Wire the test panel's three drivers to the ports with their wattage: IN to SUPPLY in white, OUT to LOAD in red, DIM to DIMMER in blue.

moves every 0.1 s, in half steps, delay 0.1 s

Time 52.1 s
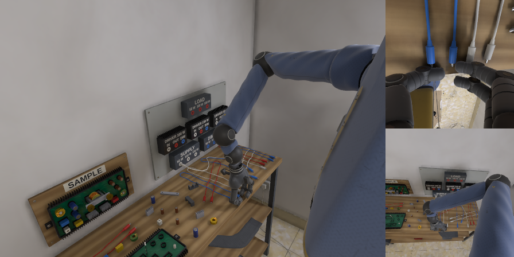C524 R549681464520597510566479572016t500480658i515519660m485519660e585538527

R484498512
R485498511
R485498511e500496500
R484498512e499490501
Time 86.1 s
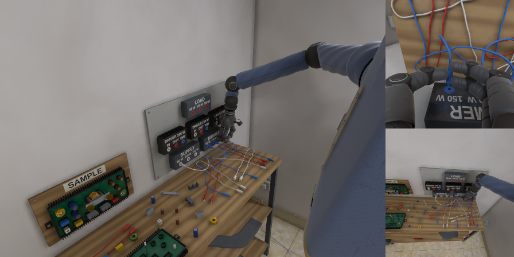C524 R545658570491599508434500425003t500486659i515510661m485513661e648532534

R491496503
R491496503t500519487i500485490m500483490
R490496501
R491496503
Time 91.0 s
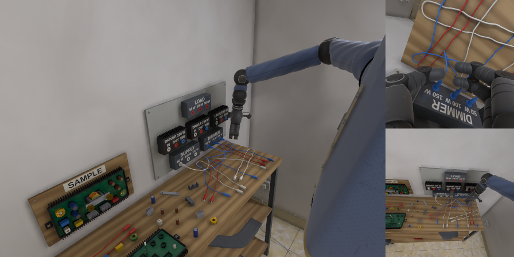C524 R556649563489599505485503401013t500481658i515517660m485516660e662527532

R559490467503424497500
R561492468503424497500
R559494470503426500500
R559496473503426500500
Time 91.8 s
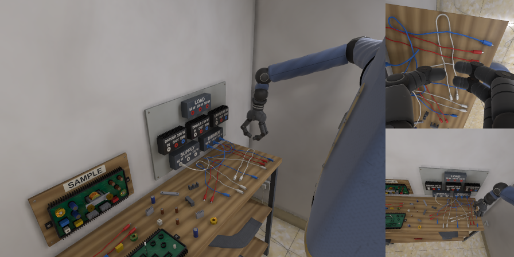C524 R582647551488599497583509445013t500481658i515517660m485516660e688527523

R560508474501426501500
R562512475501424501500
R560516474500426503500
R557518477500428503500
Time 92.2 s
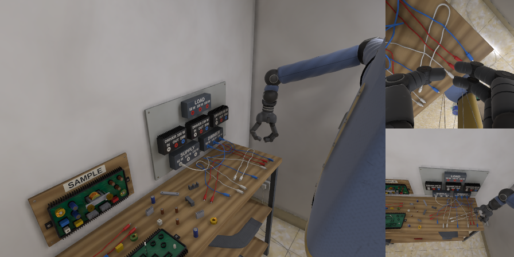C524 R595650545489599492599511498013t500481658i515517660m485516660e699529518

R552520479501432501500
R545524480501440501500
R535524482499450501500
R526522484499460501500
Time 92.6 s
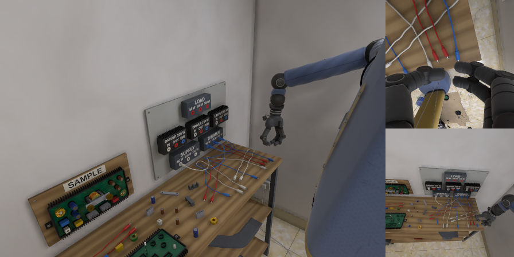C524 R606656541492599488589513544013t500481658i515517660m485516660e705530514

R519520488500472500500
R512514492500480500500
R505506493
hold
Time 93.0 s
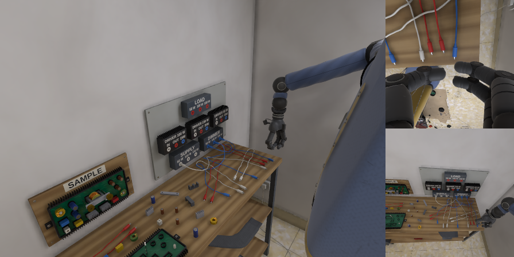C524 R610660540494599486578514561013t500481658i515517660m485516660e706531514

R500496497500500500500
R500496497
hold
R497506500
R493516507
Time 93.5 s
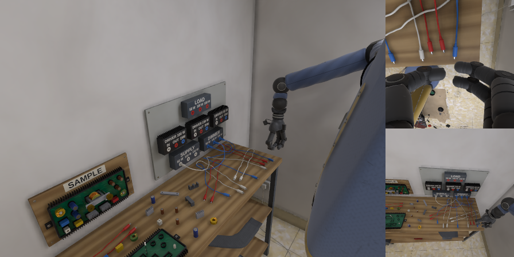C524 R610661540494599485578514561013t500481658i515517660m485516660e705531514

R490530512500498500500
R487540515
R487548515
R488554514500498500500
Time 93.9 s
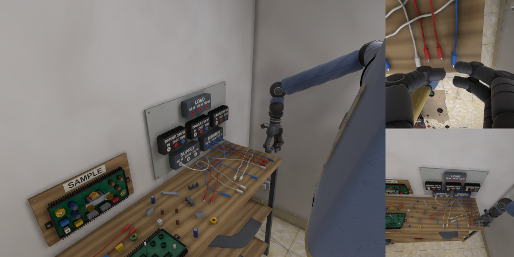C524 R607668543494599485577514562013t500481658i515517660m485516660e701532517

R493550510
R496542504
R499530501503500500500
R499520499
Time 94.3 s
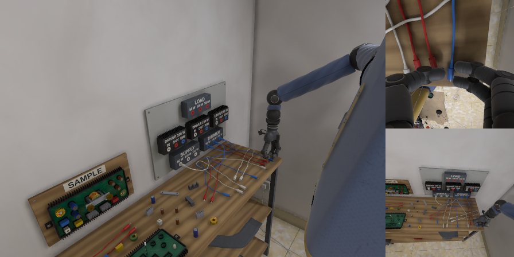C524 R606680545495599484577514562013t500481658i515517660m485516660e693535520

R500508497
R500500497501500501500
Rt500500501
hold
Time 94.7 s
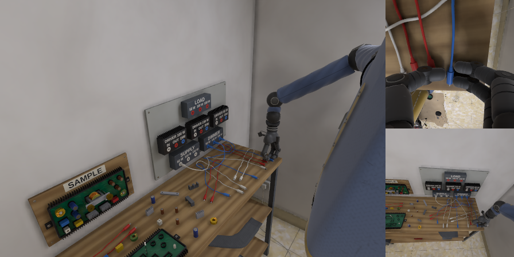C524 R606681545494599485577514563012t500482657i515517660m485516660e693536520

Rt500501501i500498500m500498500
Rt500504501i500495500m500495500
hold
Rt500503501i500495500m500495500
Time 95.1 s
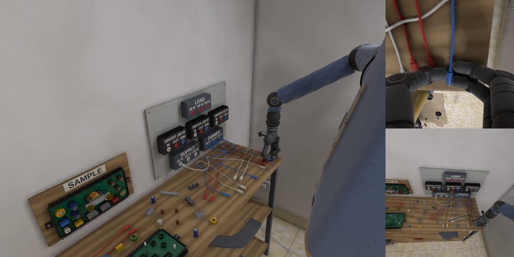C524 R605681545494599485577514563007t500485658i515514660m485514660e693536520

Rt500498501i500495500m500501500
Ri500495500
R502500496i500495500m500501500
Ri500495500
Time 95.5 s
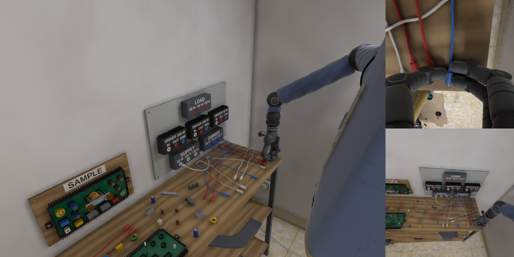C524 R605681545494599485577514562005t500484658i515509660m485514660e693536520

R502498496t500503499i500498499m500497499
R502490496t500504499
R500478497
R497460500500504500500t500504498i500498498m500497498
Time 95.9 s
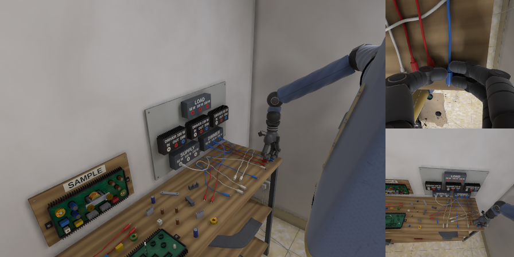C524 R606680545494599485577514562004t500485659i515509661m485513660e693535520

R494444500500508500500t500504498i500497498m500496499
R491430503501520499500t500505498i500496498
R487422507501536499500m500496498
R481416509500548497500t500506497i500495497m500495497
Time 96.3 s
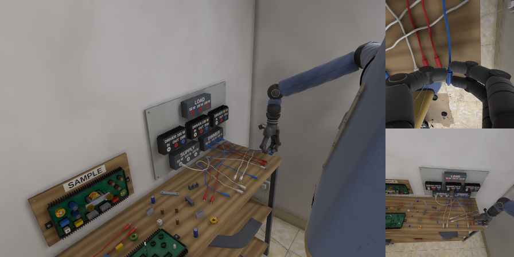C524 R604668546492599487583513553003t500485659i515509661m485513661e697533518

R475408515500558497500
R472410517499564496500
R471416519499568496500t500507496i500494497m500494497e499484501
R468422519500570497500e493486507
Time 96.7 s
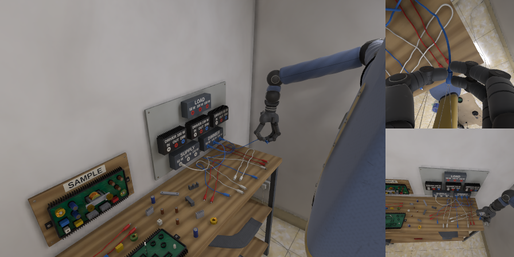C524 R598648551489599491599511505003t500485659i515509661m485513660e701530517

R467428520500572497500t500508495i500493496m500493496e490486507
R467436520497572497500
R465440521497574497500t500509495i500492496m500492496
R464450523497576497500
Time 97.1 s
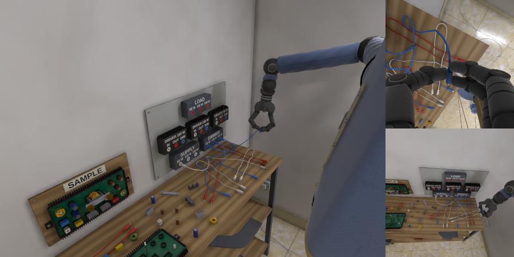C524 R592635555488599496591509459003t500485659i515509661m485513660e699527518

R462454524497578497500t500510494i500491495m500491496
R462460524497578497500
R461466523499578499500t500512493i500491494m500490495
R459474524499576499500e458490520
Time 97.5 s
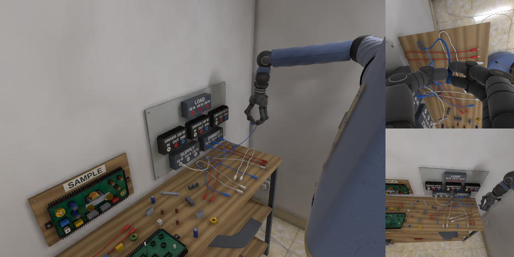C524 R584626561489599500553506416003t500485659i515508661m485513661e692526521

R459480527497576500500e453488519
R458484528496578501500t500513492i500489493m500489494
R458490528497578500500
R458496531499578501500
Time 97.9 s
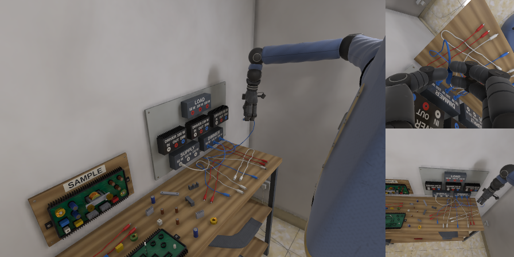C524 R574623569491600503491503400003t500485659i515508661m485513661e680524526

R453500532499576501500t500514491i500488493m500488494
R456506532499568501500e446498518
R458510531500560503500t500515490i500487492m500487493e448494515
R461510528500542503500e451486512
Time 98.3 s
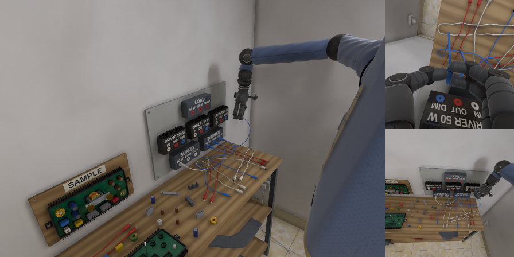C524 R565625576493600505447501415003t500485659i515508661m485513661e670524529

R464512526501524501500t500516489m500486492e449484512
R471508522e454484510
R477504516501504501500t500517489i500486491m500485492e466492507
R488502508e481498504
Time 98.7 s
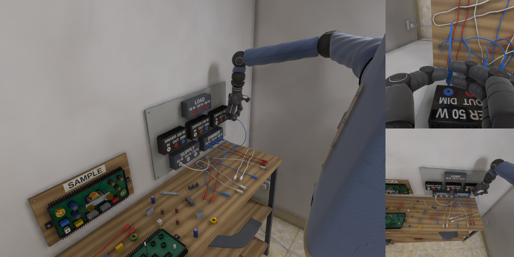C524 R558628582493600506434500425003t500485659i515508661m485513661e660520532

Rt500518488i500485490m500485491
hold
Rt500519487i500484490m500484491
hold
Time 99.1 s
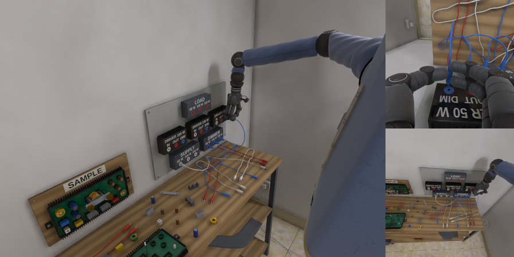C524 R557628583492599507434500425003t500486659i515508661m485513661e659519532

R497496500501500501500t500520486i500483489m500483490
R493496501503500503500
R491496503504500504500
R491496503504500504500t500521485i500482488m500481489
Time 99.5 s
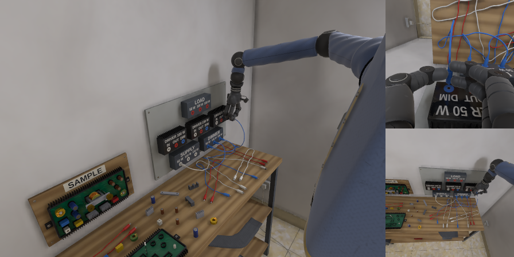C524 R555628584491599508434500425002t500486659i515508661m485513661e659519532

R493496504503500503500
R491496503t500522485
R491496503501500501500
R491496503t500523483i500481487m500480488
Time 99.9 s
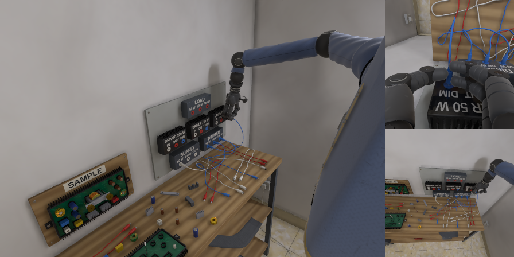C524 R554628585489599509434500425002t500486660i515508661m485513661e659520532

R491496505
R490494507
R487494507
R486496508
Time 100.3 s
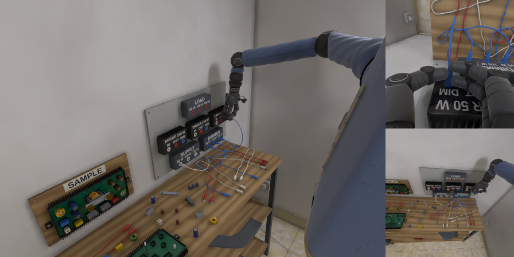C524 R553628586489599509434500425002t500486660i515508661m485513661e657520533

R486496508
R486494508
R484494512
R481494515
